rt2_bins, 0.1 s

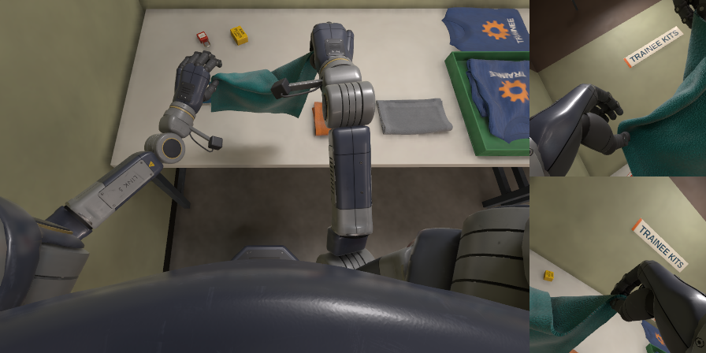R 548 -110 417, 58 0 -82, 82 1 58, 0, tips 16 44 123, 19 58 126, 4 57 125, -12 51 122, -27 53 109. L 567 124 337, 80 -29 -53, -50 18 -85, 30, tips 15 -24 124, 21 -70 125, 4 -69 125, -13 -70 122, -28 -72 109. Base. Head 0 69. Camera 89 1 855, 36 0 -93, 0 -100 0

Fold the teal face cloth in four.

0 128 128 128 128 128 128 255 128 128 128 128 128 128 128 128 128 128 128 128 128 128 128 128 128 128 128 128 128 160 128 128 128 128 128 128 128 128 128 128 128 128 128 128 128 128 128 128 128 128
